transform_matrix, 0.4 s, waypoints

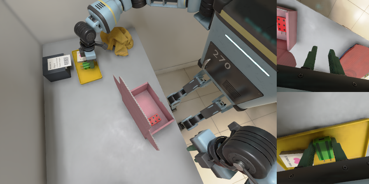R 579 -448 21, 16 -1 -99, 8 100 1, 39. L 392 185 181, 9 1 -100, -7 100 0, 29. Base. Camera 576 79 646, -23 -35 -91, -89 46 5
right matrix: -0.984 0.075 0.162 0.579 0.075 0.997 -0.006 -0.448 -0.162 0.006 -0.987 0.021; gripper: 0.039
left matrix: -0.994 -0.072 0.088 0.392 -0.072 0.997 0.008 0.185 -0.088 0.001 -0.996 0.181; gripper: 0.029
base: 0.000 0.000 0.000

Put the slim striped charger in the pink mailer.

right matrix: -0.980 0.067 0.189 0.575 0.067 0.998 -0.005 -0.445 -0.189 0.007 -0.982 0.066; gripper: 0.033
left matrix: -0.994 -0.072 0.088 0.392 -0.072 0.997 0.008 0.185 -0.088 0.001 -0.996 0.180
